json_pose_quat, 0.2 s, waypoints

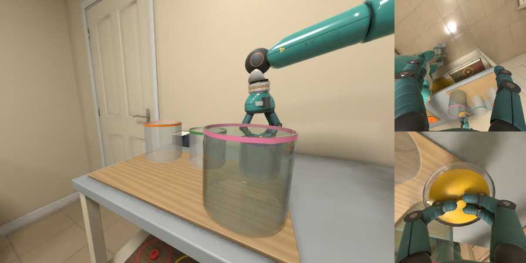R 409 -462 985, -6 -10 -99, -51 -85 12, 8, tips 0 -14 129, 12 12 131, -12 11 131. L 387 268 1271, 1 0 -100, 100 -8 1, 126, tips 0 75 145, 12 -74 147, -12 -74 147. Base. Head -35 10. Camera 184 -54 1085, 81 -56 -18, -57 -82 0
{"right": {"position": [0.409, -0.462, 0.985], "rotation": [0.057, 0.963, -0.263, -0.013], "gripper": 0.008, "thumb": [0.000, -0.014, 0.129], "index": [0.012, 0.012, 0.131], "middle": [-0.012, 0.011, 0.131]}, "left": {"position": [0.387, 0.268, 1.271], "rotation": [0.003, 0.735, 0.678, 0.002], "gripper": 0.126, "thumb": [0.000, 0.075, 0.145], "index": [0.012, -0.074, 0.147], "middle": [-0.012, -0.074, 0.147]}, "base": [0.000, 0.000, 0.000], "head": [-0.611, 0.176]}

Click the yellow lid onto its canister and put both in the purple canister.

{"right": {"position": [0.409, -0.463, 0.984], "rotation": [0.057, 0.963, -0.264, -0.013], "gripper": 0.000, "thumb": [0.000, 0.003, 0.117], "index": [0.012, -0.004, 0.120], "middle": [-0.012, -0.003, 0.121]}, "left": {"position": [0.388, 0.268, 1.271], "rotation": [0.002, 0.735, 0.678, 0.001]}}
